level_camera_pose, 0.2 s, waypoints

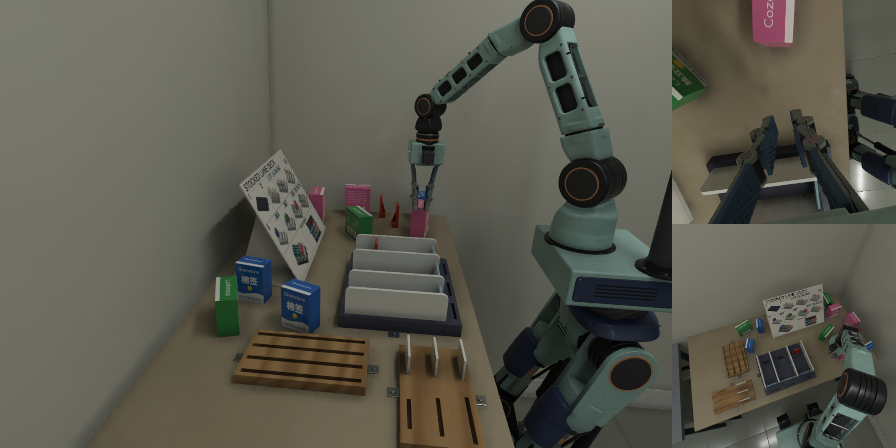R 259 435 1347, -1 100 -1, 100 1 -2, 20. Base. Camera 570, 1 35 94, 100 -2 0
R565609587499600499600501498020 B500500500

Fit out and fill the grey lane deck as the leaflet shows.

R573609597499600500600501499020
